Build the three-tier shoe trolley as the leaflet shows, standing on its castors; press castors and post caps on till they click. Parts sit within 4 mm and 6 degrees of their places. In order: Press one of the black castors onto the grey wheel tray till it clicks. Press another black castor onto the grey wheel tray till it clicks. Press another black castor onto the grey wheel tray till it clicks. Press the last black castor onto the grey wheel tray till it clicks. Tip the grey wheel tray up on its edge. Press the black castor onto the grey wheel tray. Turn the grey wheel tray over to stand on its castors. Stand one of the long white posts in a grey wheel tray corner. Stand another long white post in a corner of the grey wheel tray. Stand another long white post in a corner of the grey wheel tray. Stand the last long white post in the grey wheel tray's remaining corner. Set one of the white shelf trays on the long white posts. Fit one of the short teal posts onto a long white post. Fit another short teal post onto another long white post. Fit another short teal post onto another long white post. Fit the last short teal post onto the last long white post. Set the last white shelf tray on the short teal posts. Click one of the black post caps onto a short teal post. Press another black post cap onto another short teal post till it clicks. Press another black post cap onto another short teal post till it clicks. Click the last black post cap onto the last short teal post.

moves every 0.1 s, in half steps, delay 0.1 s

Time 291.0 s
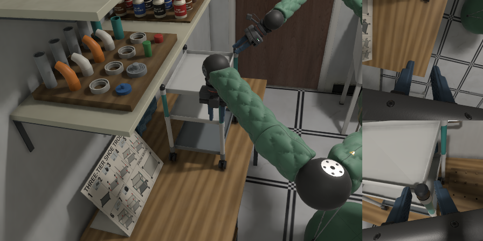C541 R540714617419558492491500600040e676669709 L509709487498600499596502471029e564664373

R541462511
R552454525
R555452542
R552454558
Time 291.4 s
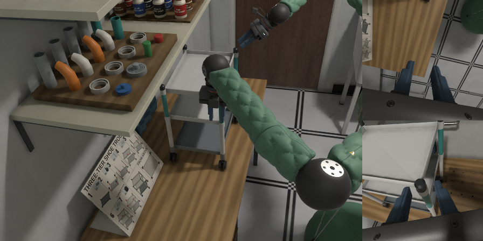C541 R548707620419558492491500600040e685668710 L509709487498600499596501471029e564664373

R550458573
R543464574
R537470564e564516499
R525478543
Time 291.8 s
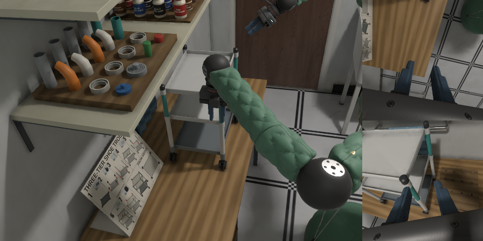C541 R558699634419558492491500600040e705673711 L509709487498600499596502471029e564664373

R517484525
R508492509
hold
R502498499
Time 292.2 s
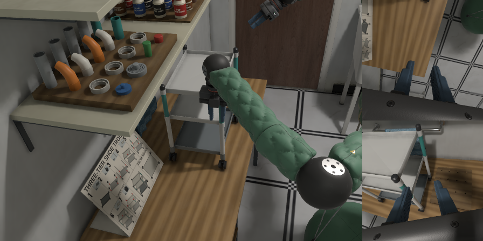C541 R561696640419558492491501600040e713675711 L509709488498600499596502471029e564663373

hold
R503496498
hold
hold
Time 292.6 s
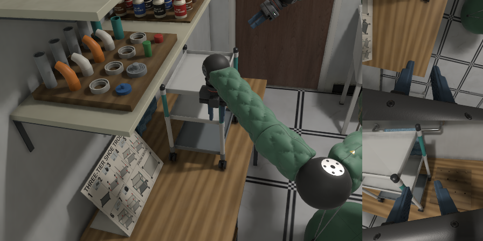C541 R561696641419558492491500600040e713676711 L509709488498600499596502471029e564663373

hold
hold
hold
hold
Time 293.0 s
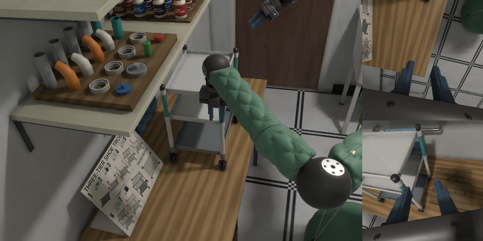C541 R561696641419558492491500600040e713675711 L509709488498600499596502471029e564663373

hold
hold
hold
hold
